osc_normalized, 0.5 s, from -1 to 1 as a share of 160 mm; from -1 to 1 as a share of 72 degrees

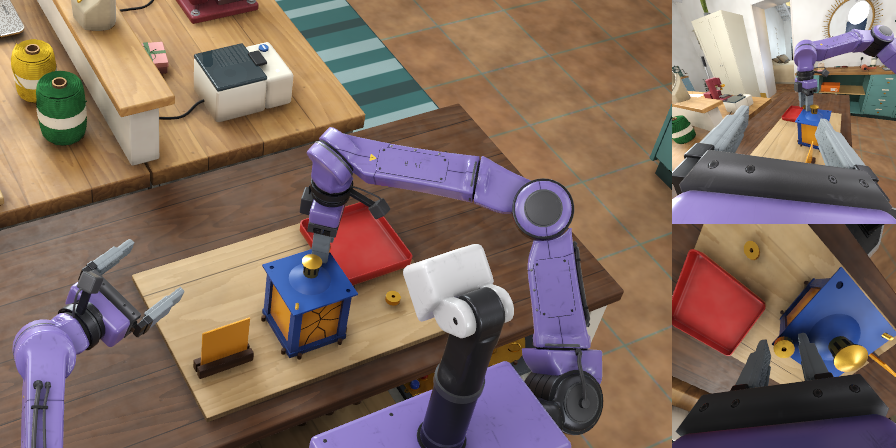R 528 -78 156, 0 1 -100, -76 64 0, 41. L 457 266 308, 43 -90 -7, -87 -40 -29, 94. Camera -581 657 1566, 58 -39 -71, -47 -88 10

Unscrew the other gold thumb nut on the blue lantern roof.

[0.000, 0.000, 0.000, 0.000, 0.000, 0.000, 0.75, 0.000, 0.000, 0.000, 0.000, 0.000, 0.000, -1.00]
